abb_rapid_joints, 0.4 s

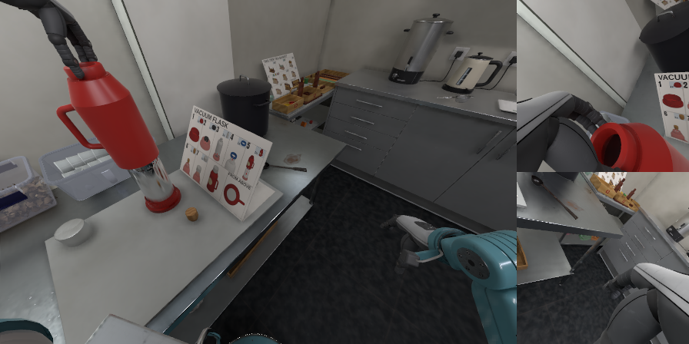R joints 14 29 -6 134 22 -98 24, 428 -266 123, 0 0 -100, 100 0 0, 96, tips 15 -12 123, 21 106 124, 4 106 125. L joints -33 112 76 87 78 -99 43, 474 495 482, 0 1 -100, -84 -54 0, 60, tips 16 -9 124, 22 -84 125, 4 -85 125. Torso joints 314. Base. Head 14 43. Camera 146 20 575, 71 18 -68, 25 -97 0
T_ROB_R: MoveAbsJ [13.7,29.3,-6.0,134.0,21.8,-97.6,24.1], vmax, fine, tool0;
T_ROB_R: g_MoveTo 96.0;
T_ROB_R: Set_thumb [15.0,-12.0,123.1];
T_ROB_R: Set_index [21.2,105.6,124.3];
T_ROB_R: Set_middle [4.0,106.3,125.3];
T_ROB_L: MoveAbsJ [-32.6,112.2,75.7,86.6,78.0,-98.9,43.4], vmax, fine, tool0;
T_ROB_L: g_MoveTo 60.1;
T_ROB_L: Set_thumb [15.9,-9.5,124.5];
T_ROB_L: Set_index [21.6,-84.4,125.3];
T_ROB_L: Set_middle [3.9,-84.7,125.1];
Set_torso [314.0];
Set_base [0.0,0.0,0.0];
Set_head [14.4,43.1];

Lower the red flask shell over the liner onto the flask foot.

T_ROB_R: MoveAbsJ [13.8,29.3,-5.9,134.2,21.9,-97.8,24.1], vmax, fine, tool0;
T_ROB_L: MoveAbsJ [-31.7,118.6,62.9,89.7,74.2,-108.3,82.2], vmax, fine, tool0;
T_ROB_L: g_MoveTo 45.6;
T_ROB_L: Set_thumb [18.6,-49.6,114.4];
T_ROB_L: Set_index [20.3,-56.4,120.3];
T_ROB_L: Set_middle [4.7,-69.8,122.2];
Set_torso [312.8];
Set_base [-0.1,0.0,0.0];
